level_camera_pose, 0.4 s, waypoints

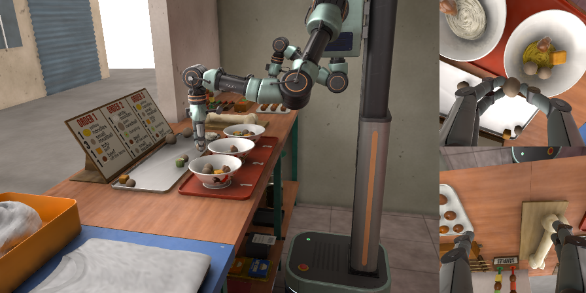R 227 383 1861, -23 97 8, -33 0 -94, 126, tips 0 -75 146, 12 74 147, -12 74 147. L -88 421 1218, 0 100 0, 12 0 -99, 22, tips 0 20 145, 12 -20 146, -12 -19 146. Base. Camera 1380, -2 33 94, 100 5 0
R557596715477597508467500406126t500500500i500500500m500500500 L478605555500600500512500401022t500500500i500500500m500500500 B500500500

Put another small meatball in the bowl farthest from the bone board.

L490611548500600501473501404007t500496499i500503500m500503499
